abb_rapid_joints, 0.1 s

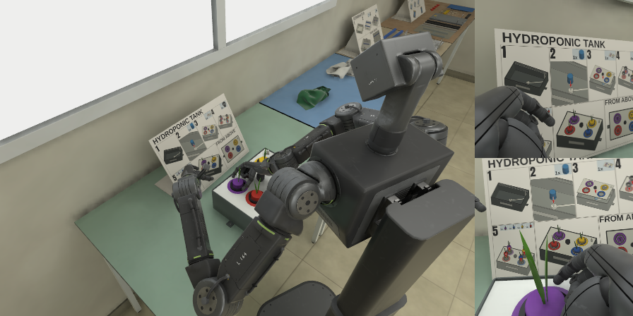R joints 69 12 -107 106 7 -52 138, 414 179 128, -6 70 -71, 100 8 0, 40, tips 12 3 104, 12 75 105, 5 36 60, -8 34 52, -18 34 47. L joints -21 43 23 126 64 -52 47, 442 303 201, 29 -71 -64, -93 -37 0, 41, tips 13 -2 105, 12 -76 106, 5 -36 62, -8 -34 55, -18 -33 50. Torso joints 829. Base. Camera -264 518 947, 66 -32 -68, -44 -90 0
T_ROB_R: MoveAbsJ [69.3,11.5,-106.7,106.4,7.5,-52.4,138.3], vmax, fine, tool0;
T_ROB_R: g_MoveTo 40.1;
T_ROB_R: Set_thumb [12.2,3.1,104.3];
T_ROB_R: Set_index [12.0,75.5,105.4];
T_ROB_R: Set_middle [5.5,36.2,60.4];
T_ROB_R: Set_ring [-8.2,34.3,52.5];
T_ROB_R: Set_little [-18.3,33.5,47.2];
T_ROB_L: MoveAbsJ [-21.0,42.6,22.8,126.2,64.4,-52.0,47.4], vmax, fine, tool0;
T_ROB_L: g_MoveTo 41.1;
T_ROB_L: Set_thumb [13.0,-2.2,104.6];
T_ROB_L: Set_index [12.5,-75.6,105.6];
T_ROB_L: Set_middle [5.3,-36.2,62.2];
T_ROB_L: Set_ring [-8.1,-34.2,55.4];
T_ROB_L: Set_little [-18.1,-32.9,49.9];
Set_torso [828.7];
Set_base [0.0,0.0,0.0];

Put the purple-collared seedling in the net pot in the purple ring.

T_ROB_R: g_MoveTo 40.5;
T_ROB_R: Set_thumb [12.3,2.7,104.3];
T_ROB_R: Set_index [12.0,75.8,105.3];
T_ROB_R: Set_middle [5.5,36.2,62.0];
T_ROB_R: Set_ring [-8.2,34.3,54.7];
T_ROB_R: Set_little [-17.5,32.5,50.5];
T_ROB_L: g_MoveTo 41.3;
T_ROB_L: Set_thumb [12.9,-2.3,104.6];
T_ROB_L: Set_index [12.5,-75.8,105.6];
T_ROB_L: Set_middle [5.3,-36.3,62.3];
T_ROB_L: Set_ring [-8.1,-34.2,55.5];
T_ROB_L: Set_little [-18.3,-33.0,49.3];
Set_base [0.0,-0.1,0.0];
